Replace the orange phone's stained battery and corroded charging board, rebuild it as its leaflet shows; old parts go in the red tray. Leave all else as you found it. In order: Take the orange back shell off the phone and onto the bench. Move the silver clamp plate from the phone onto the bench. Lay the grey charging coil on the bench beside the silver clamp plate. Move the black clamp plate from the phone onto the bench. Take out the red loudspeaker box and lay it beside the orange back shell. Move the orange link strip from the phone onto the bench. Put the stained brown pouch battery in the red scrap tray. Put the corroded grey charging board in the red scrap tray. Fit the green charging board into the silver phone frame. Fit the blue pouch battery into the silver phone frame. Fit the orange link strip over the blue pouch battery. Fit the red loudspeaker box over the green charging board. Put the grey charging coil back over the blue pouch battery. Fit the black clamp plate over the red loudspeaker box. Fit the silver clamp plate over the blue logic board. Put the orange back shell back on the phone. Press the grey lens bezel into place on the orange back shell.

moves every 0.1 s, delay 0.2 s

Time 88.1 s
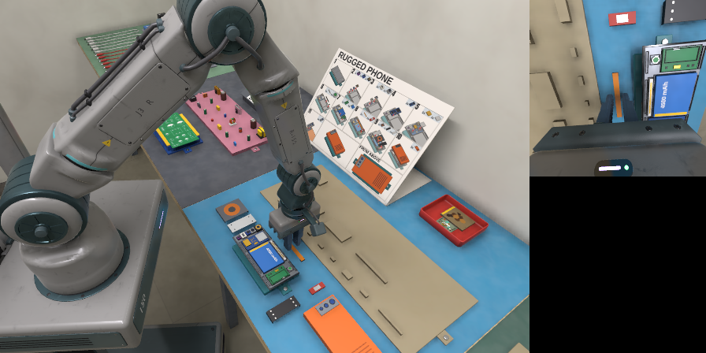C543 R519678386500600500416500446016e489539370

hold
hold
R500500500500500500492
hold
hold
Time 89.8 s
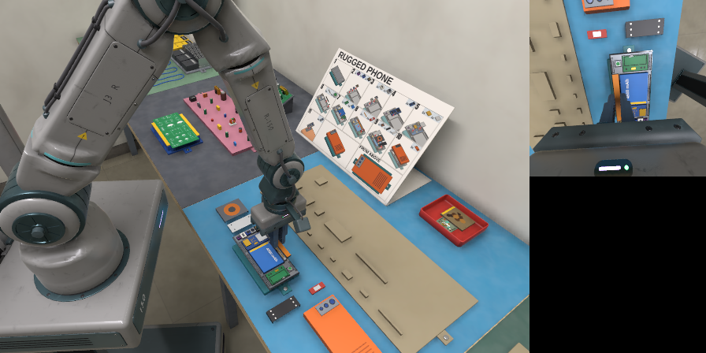C543 R508665376500600500416500446009e478526363

R494505495
hold
R500500500
hold
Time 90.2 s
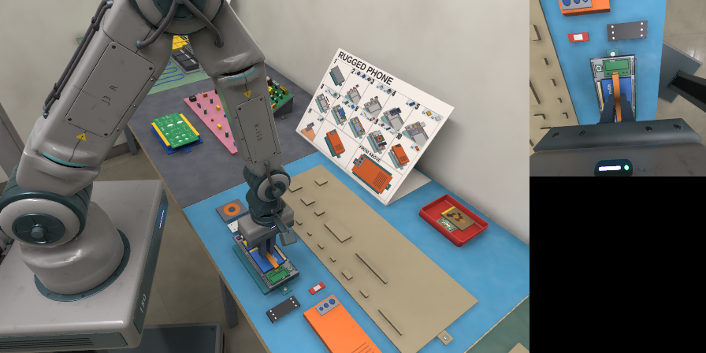C543 R503667373500600500416500446009e478525362

R501502500
R501505500
R501507500
R500506500
hold
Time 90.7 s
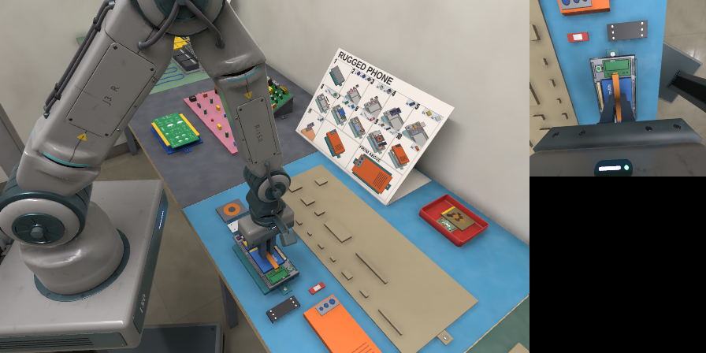C543 R503668373500600500416500446009e479527362

hold
R500501500500500500504
hold
R500499500
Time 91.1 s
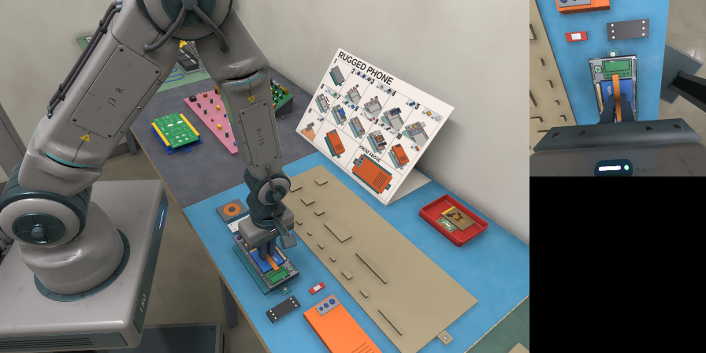C543 R503670373500600500416500446009e480527362

R501497500
R500496500
hold
hold
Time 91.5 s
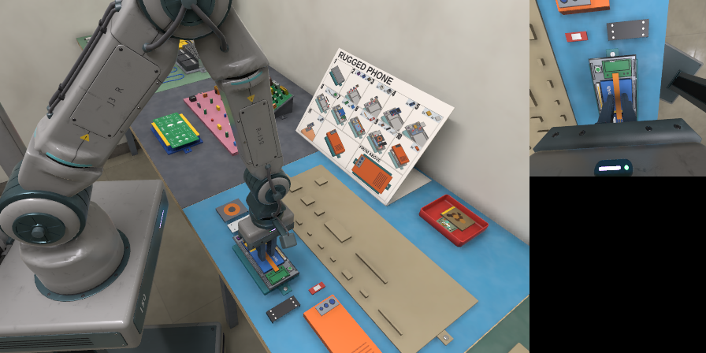C543 R503669372500600500416500446013e479526362

R500500500500500500487
hold
hold
hold
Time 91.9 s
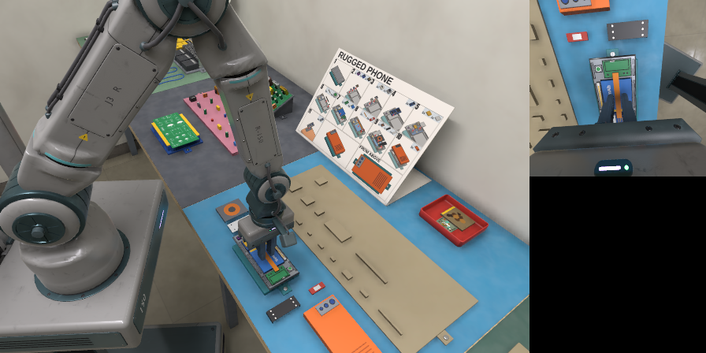C543 R503669373500600500416500446011e479526362

hold
R500501500
R500503500
R500504500
R500504500
hold
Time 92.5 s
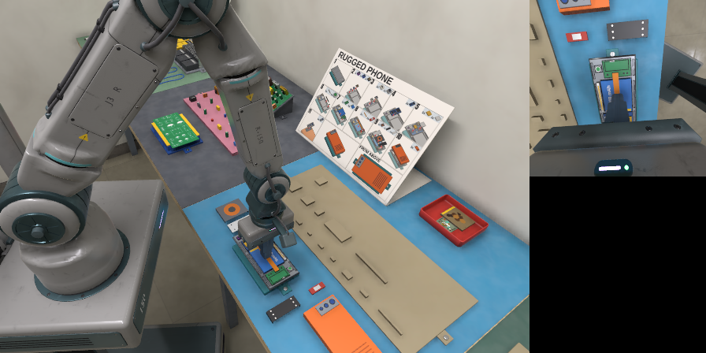C543 R503669373500600500416500446000e479527362

R500503500
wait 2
R500496500
R502489499
R511484494
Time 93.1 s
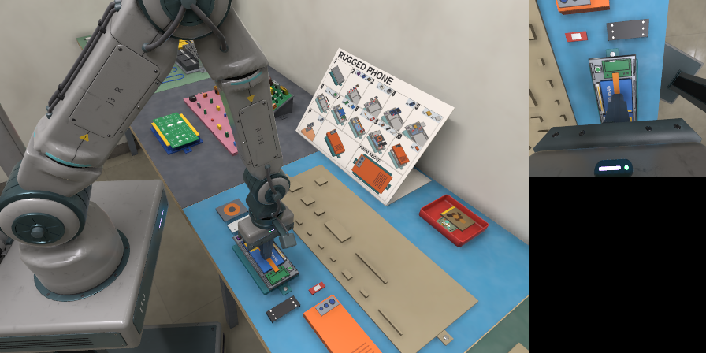C543 R503669373500600500416500446000e479527362

R522483489
R533488483
R541494480500500500540e512506476
R544502477500500500540e518513477
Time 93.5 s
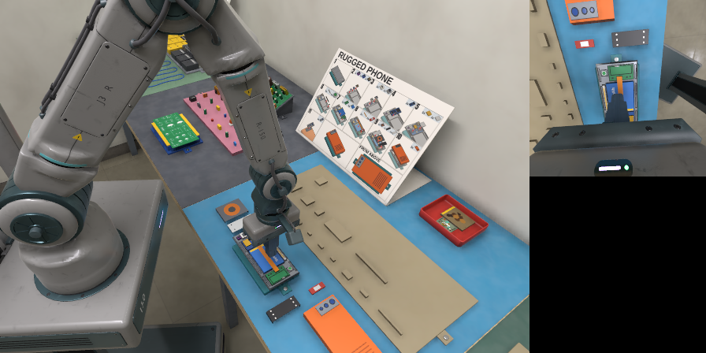C543 R507664370500600500416500446000e477524359

R543508477500500500530e522518481
R535518481
R527526487
R516528492
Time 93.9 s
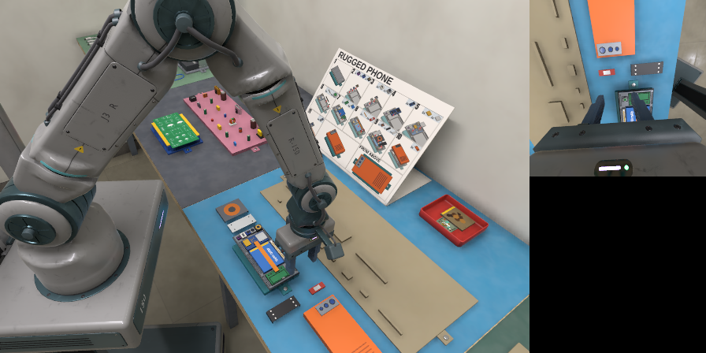C543 R524664362500600500416500446049e483529350

R507522496
R501512499
hold
hold
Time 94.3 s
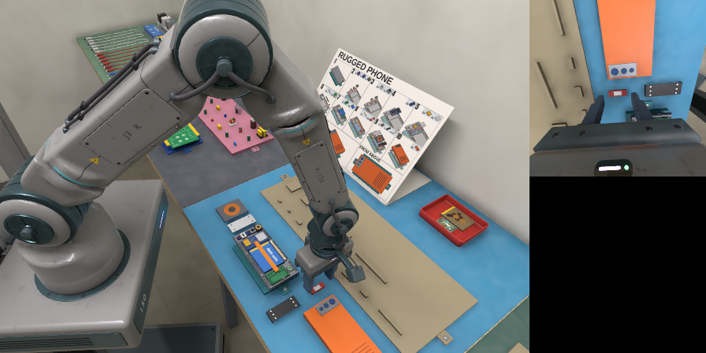C543 R532674358499600500416499446049e492538348

R500500500
R500501500500500500496
R500505500
R500509500
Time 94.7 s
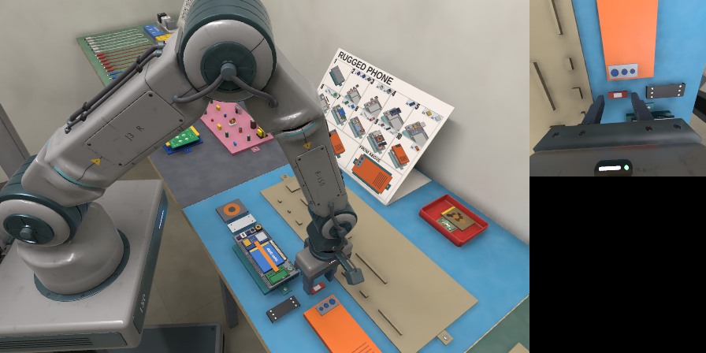C543 R532675358500600500416500446046e493539348

R500509500
R500507500
R500504500
R499503500
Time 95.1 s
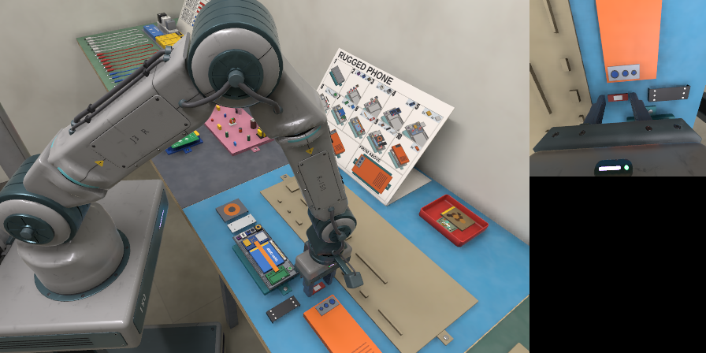C543 R532678358500600500416500446045e495541349

hold
R499501499
R500501499500500500460
R500500500500500500460
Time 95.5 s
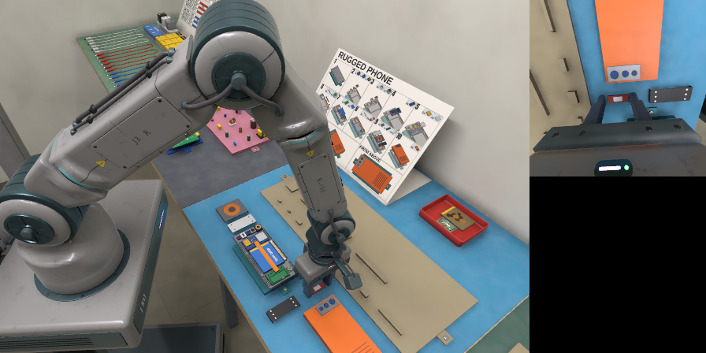C543 R532679358500600500416500446045e495542349

R500500500500500500490
R500500500500500500490
R500499500500500500490
R500495500
R499490500
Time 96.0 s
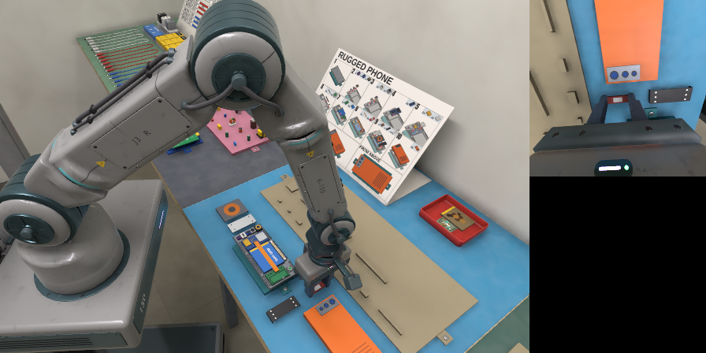C543 R532679358500600500416500446037e495542349

R498482500
R495475500
R484470502
R470470503
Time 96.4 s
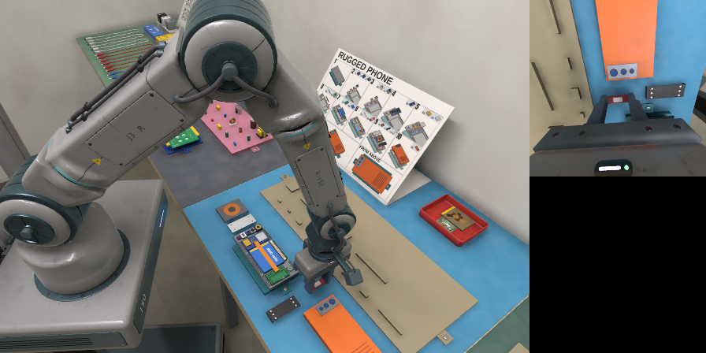C543 R531674358500600500416500446037e493539349

R460481504
R456494504
R464506503
R476509502
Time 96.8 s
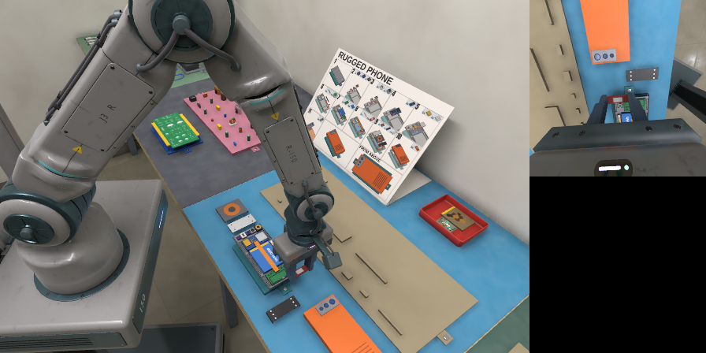C543 R517665359500600500416500446037e481527350

R488507501
R496503500
hold
hold
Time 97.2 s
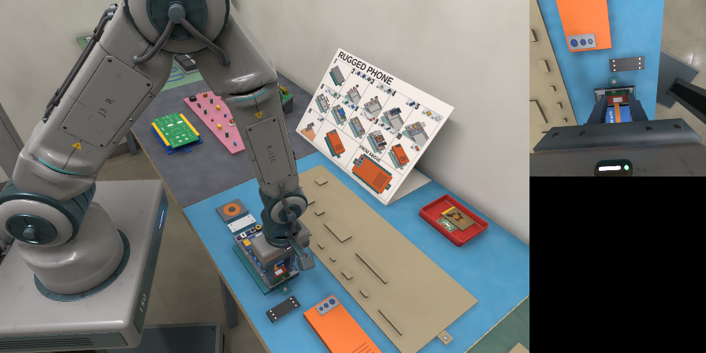C543 R510667360500600500416500446037e481526352

R500504500
R500507501
R501507500
R501504500
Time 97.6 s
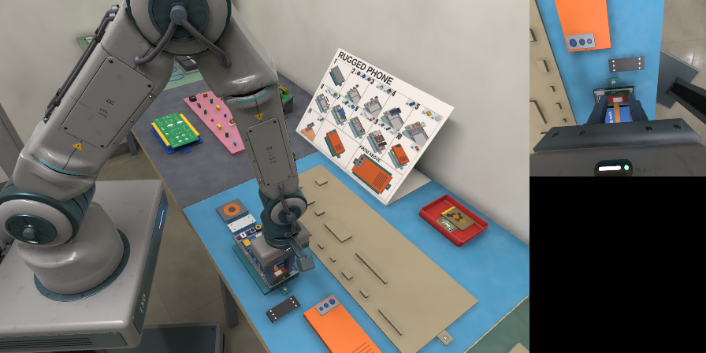C543 R510669360500600500416500446037e482528352

R500502500
R500501500500500500514
R500501500500500500505
R501500500
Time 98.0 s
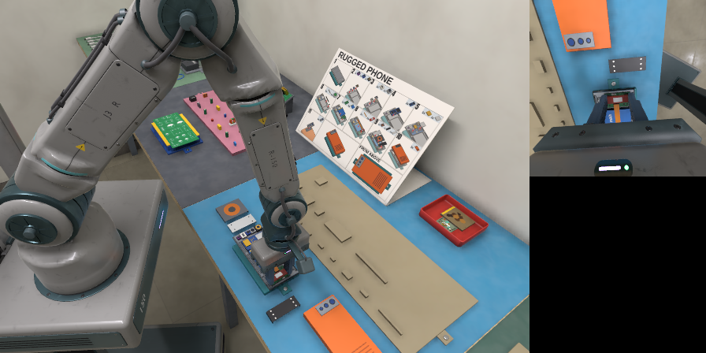C543 R510670360500600500416500446051e483528352

R500497500
R500494499
hold
hold
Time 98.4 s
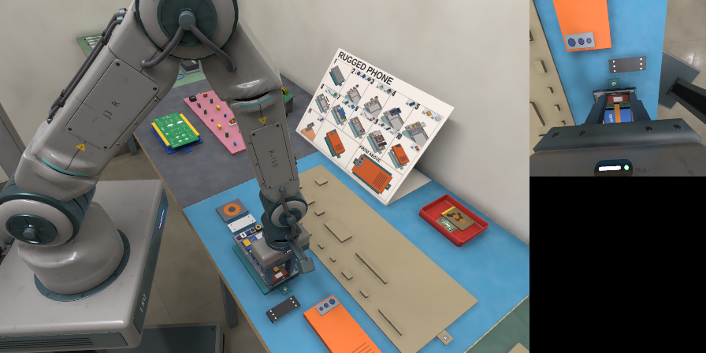C543 R510669360500600500416500446042e483528352

hold
R500500500500500500460
R500499500500500500460
R500500500500500500473
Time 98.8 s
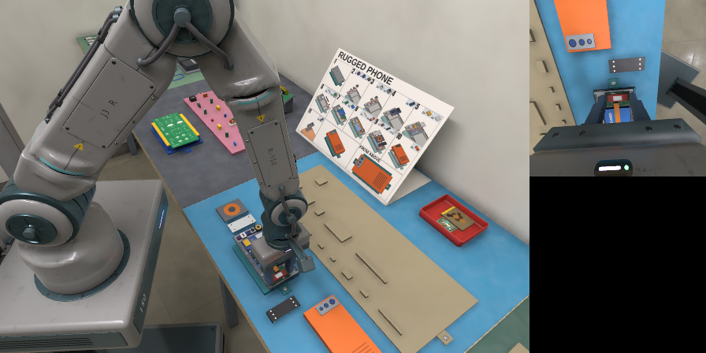C543 R510669360500600500416500446027e482527352

hold
R500501500
R500502500
R500503500
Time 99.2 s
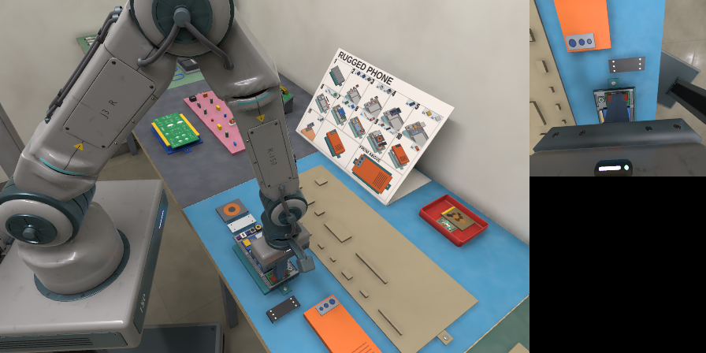C543 R510669360500600500416500446000e482527352

R500504500
R500504500
R500503500
hold
hold
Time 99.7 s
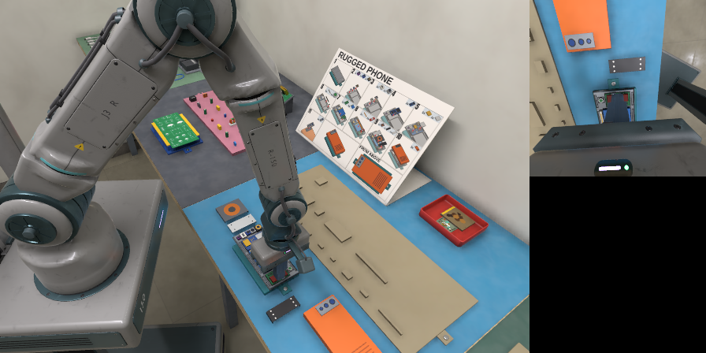C543 R510669360500600500416500446000e483528352

R500495501
R498488504
R492483515
R484483528500500500540e482487513
R478488540500500500540e482489522
R475494546500500500540
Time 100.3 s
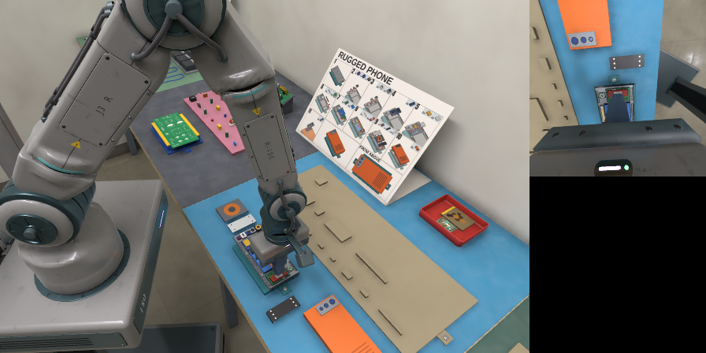C543 R508665363500600500416500446000e477524355

R473498549500500500540
R474499550500500500540
R473500549500500500516
R473501549
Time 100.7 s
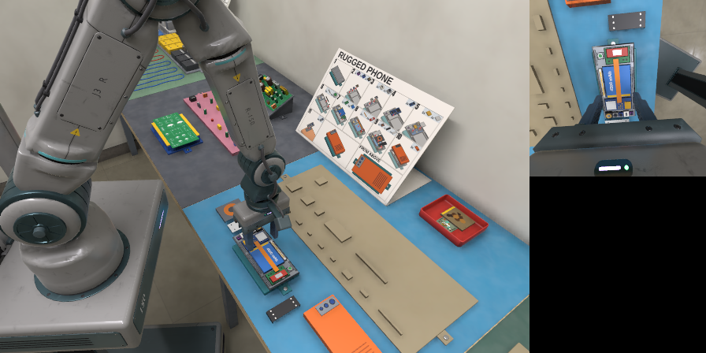C543 R498662382500600500416500446079e470521369

R473502550
R474505549
R476514544
R481523536
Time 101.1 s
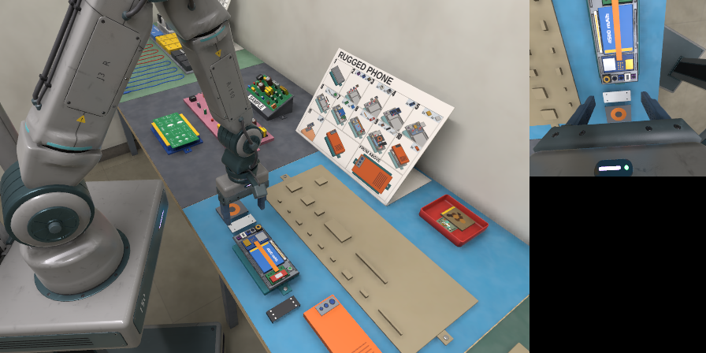C543 R489663400500600500416500446084e465522380

R488527523
R494524511
R498514502
R500505500
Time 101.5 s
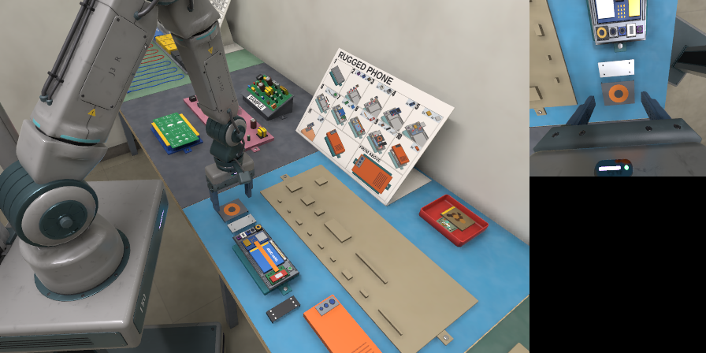C543 R481670415500600500416500447084e463528395

hold
hold
R500505500500500500496
R499509499
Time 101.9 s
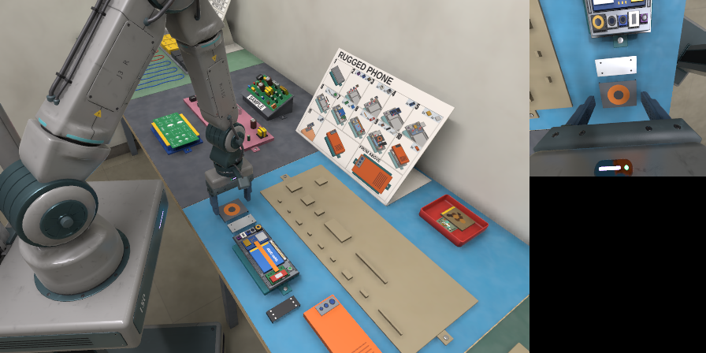C543 R480674416500600500416500447084e465531397

R500510499
R500507499
R500505500
R500503500
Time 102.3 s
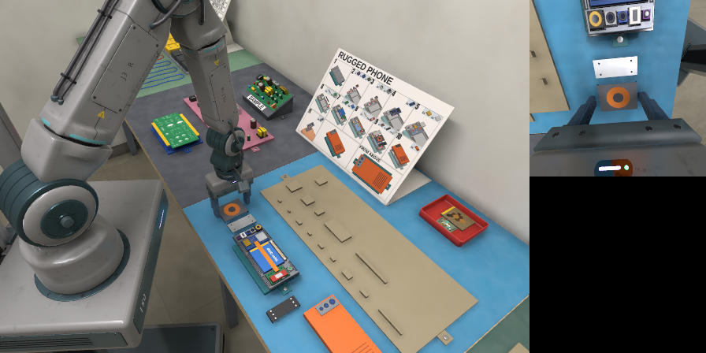C543 R480678415500600500415500447080e466534399

R500502500
hold
hold
R500500500501500500460
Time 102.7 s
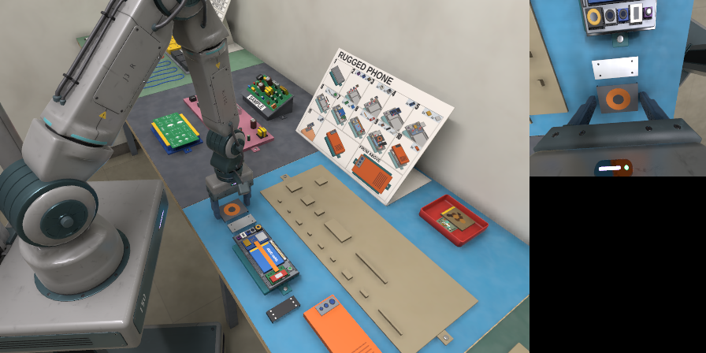C543 R480679415500600500416500447080e467535400

R500500500501500500460
R500500500500500501460
R500500500500500501490
R500499500500500500490
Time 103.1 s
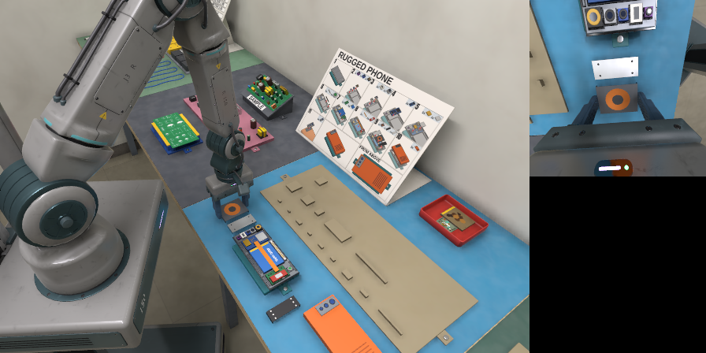C543 R480679416500600501416500446070e467535399

R500495499500500500490
R500490500
R501484499
R502478496
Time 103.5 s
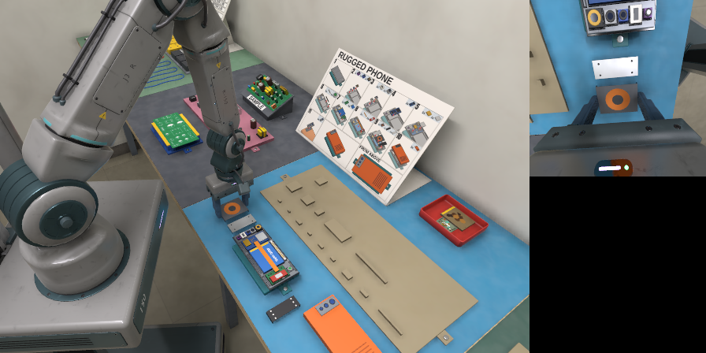C543 R480677415500600500416500446070e467533398

R506472488
R511470479
R518475468
R522484460
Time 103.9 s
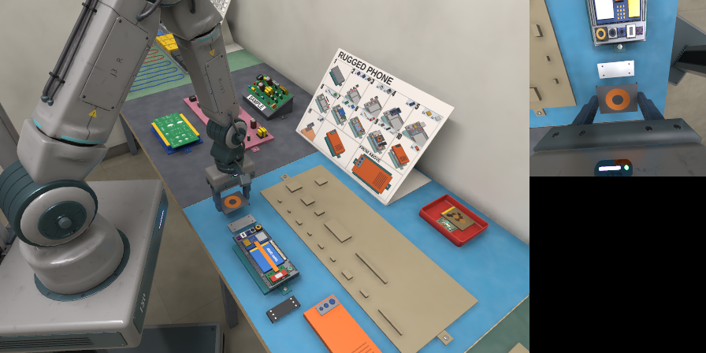C543 R483666411500600501416500446070e463525389

R524493456e515494465
R525499456e517498467
R525501456e517500469
R525501456e516501470
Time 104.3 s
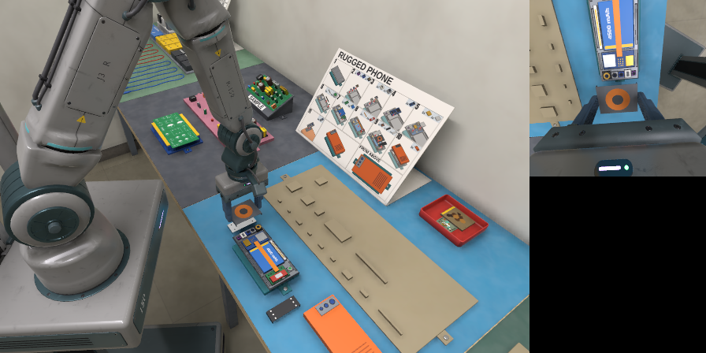C543 R491662396499600501416500446070e466522378

R523503458e516503472
R521506462
R515510473
R510512483
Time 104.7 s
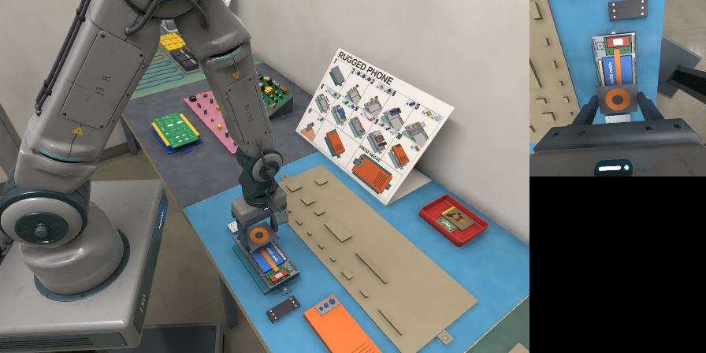C543 R500663379499600501416500446070e473522365

R505509492
hold
hold
hold
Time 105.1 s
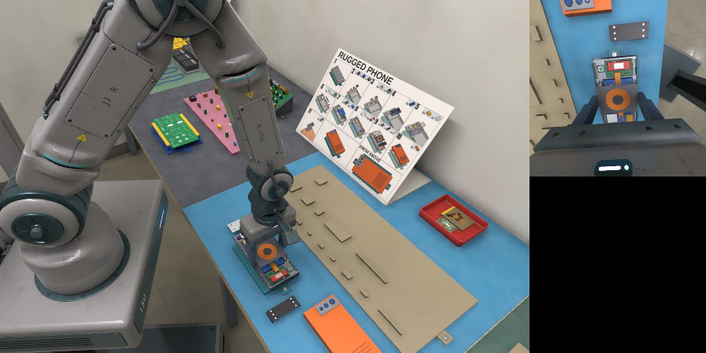C543 R504667373499600500416500447070e478525360

hold
R499503501500500499500
R499506501
R499507501
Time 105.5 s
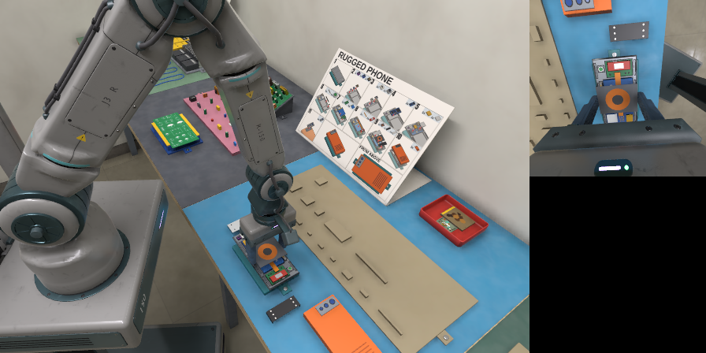C543 R504667373500600500416500447070e478525361

R501506500
R500505500
R500504500
R500504500
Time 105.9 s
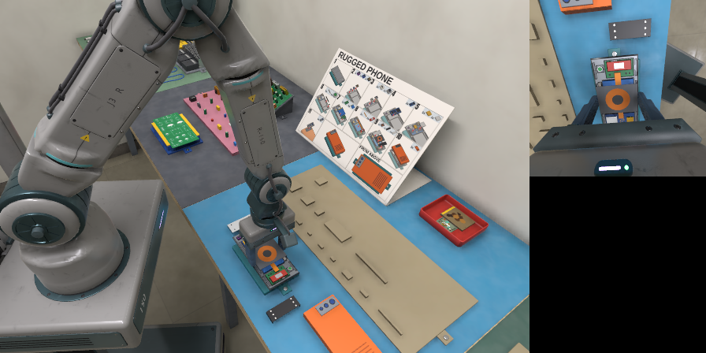C543 R504670373500600500416501446070e480527362

R500505500
R500506500
R500506500
R500507500
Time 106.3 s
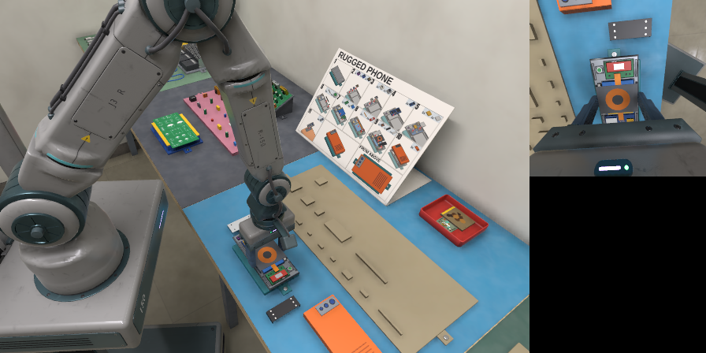C543 R504670373501600500416501447070e481528362

hold
hold
R500504500
R500502500500500500514
R500502501500500500510
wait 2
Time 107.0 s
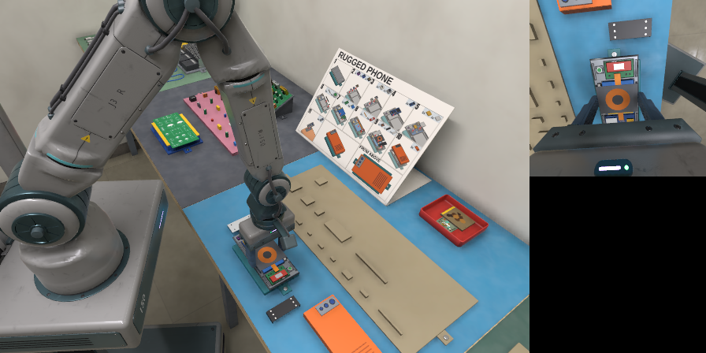C543 R504670373501600501416501447082e481528362

R500498499
R500491498
R501484496
R505481484
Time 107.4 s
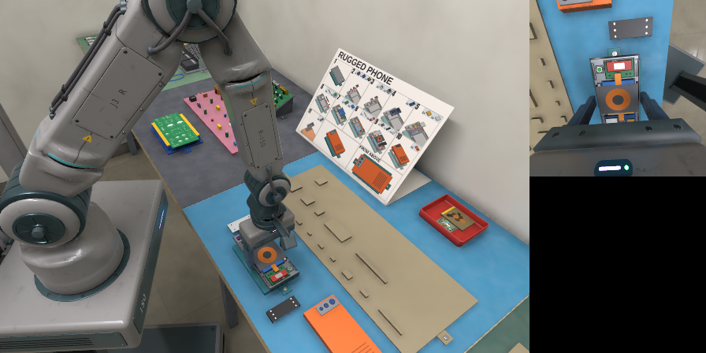C543 R504671373501600500416501447080e481528363

R510483469500500501504
R514490456
R516498450
R514512453
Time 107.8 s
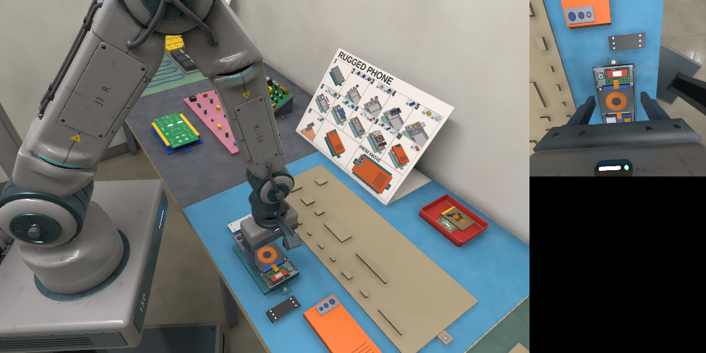C543 R507663365500600500416500446084e476523352

R512522460
R508527474
R504524488
R500515497
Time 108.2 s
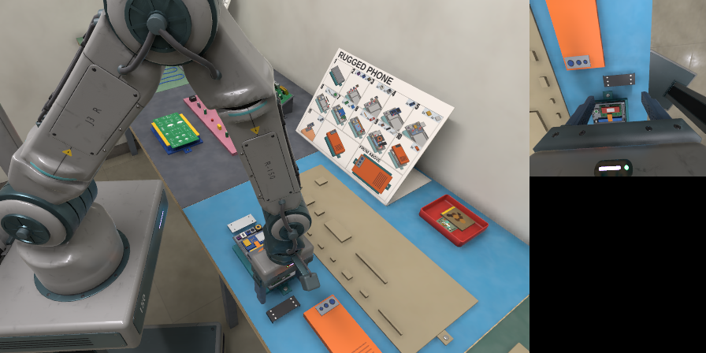C543 R511667348500600501416500446084e481527343

R500506500
hold
hold
R500505500500500500496
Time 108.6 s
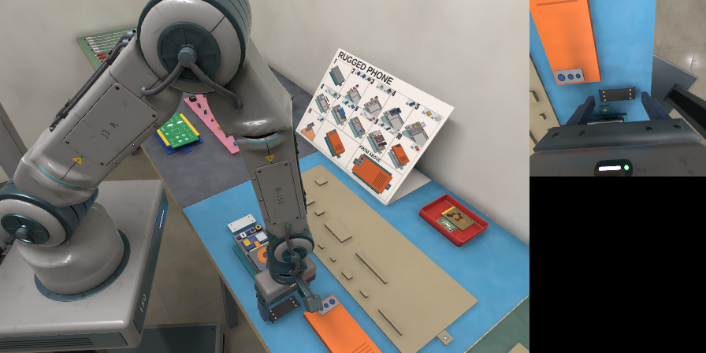C543 R513674345500600500416500446084e486532341

R500510500
R500510500
R500507500
R500504500
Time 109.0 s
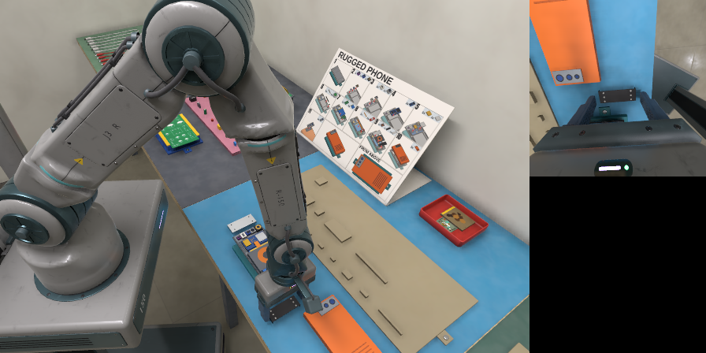C543 R513676345500600500416500446080e488533341

R500504500
hold
hold
R500500499
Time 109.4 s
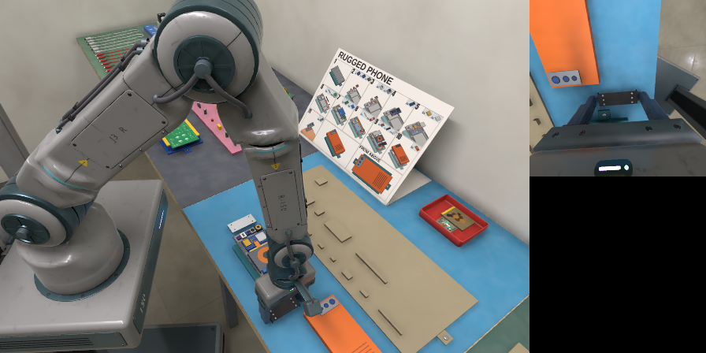C543 R513678345500600500416500446080e490535342

R500500499500500500460
R500500500500500500460
R500500500500500500460
R500500500500500500490
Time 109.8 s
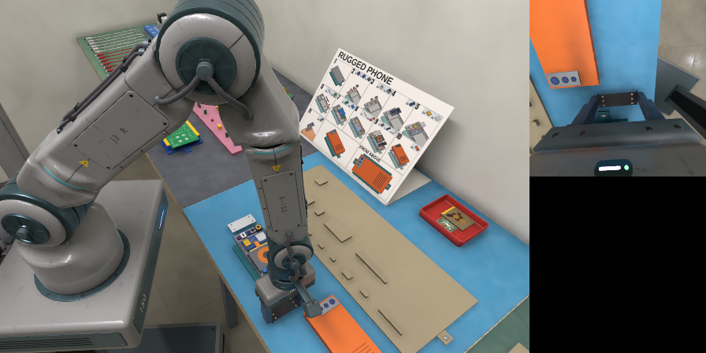C543 R513679345500600500416500446070e490536342

R500498500500500500490
R500494500500500500490
R500487500
R500481501
R499475507
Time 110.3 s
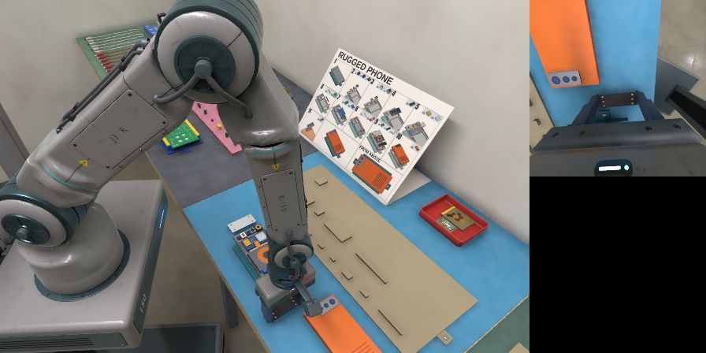C543 R513677345500600500416500446070e488534341

R498470515e477478505
R497474526e480481512
R496485534e489490520
R497498535e498499524
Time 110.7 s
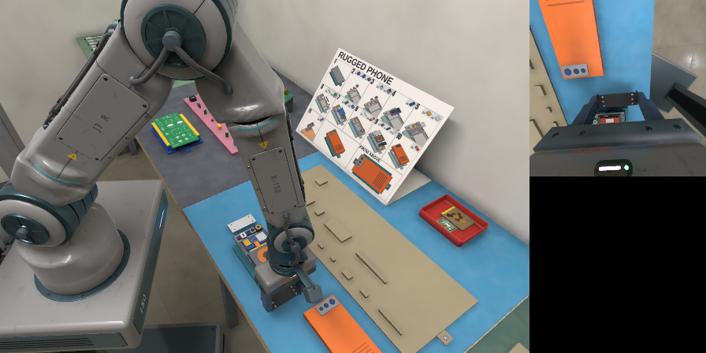C543 R512668348500600500416500446070e482527343

R498506527e504504520
R498508515e506505512
Re504503504
R500501501
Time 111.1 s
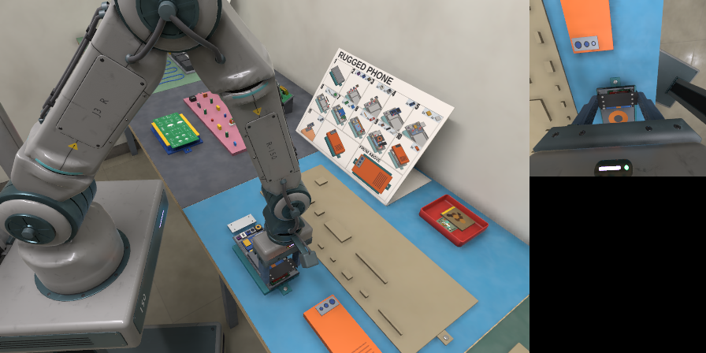C543 R511665361500600500416500446070e480526351

R500500500
hold
R500502500
R500505500
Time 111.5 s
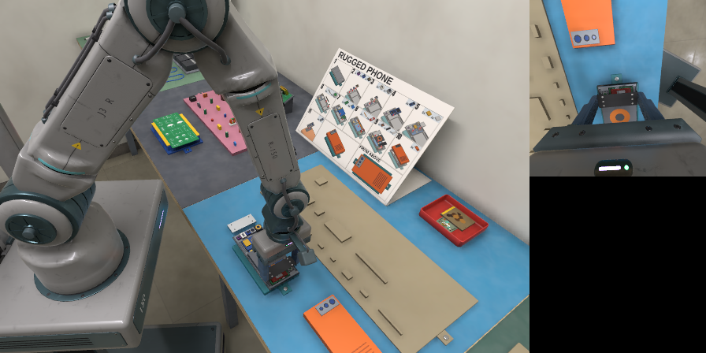C543 R511667362500600500416500446070e481526352

R501508499
R501508499
R500506499
R499504500
